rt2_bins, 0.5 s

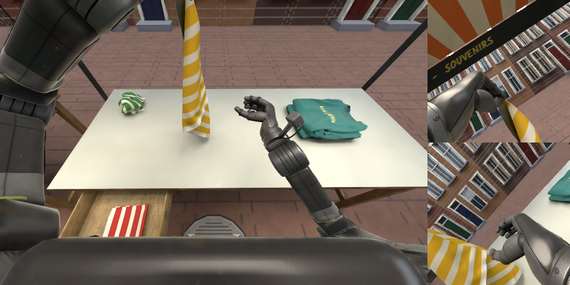R 444 -97 1135, 63 77 -9, 77 -64 -1, 41, tips 15 19 124, 21 75 126, 4 75 125, -12 75 121, -28 77 109. L 516 67 1411, 84 -22 -50, -49 12 -86, 0, tips 12 -42 124, 22 -48 125, 2 -47 125, -13 -47 122, -27 -49 109. Base. Head 0 54. Camera 67 0 1446, 58 0 -81, 0 -100 0

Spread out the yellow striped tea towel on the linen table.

0 123 128 95 128 128 128 146 128 128 128 128 128 128 128 128 128 128 128 128 128 128 128 128 128 128 128 128 128 255 128 128 128 128 128 128 128 128 128 128 128 128 128 128 128 128 128 128 128 128
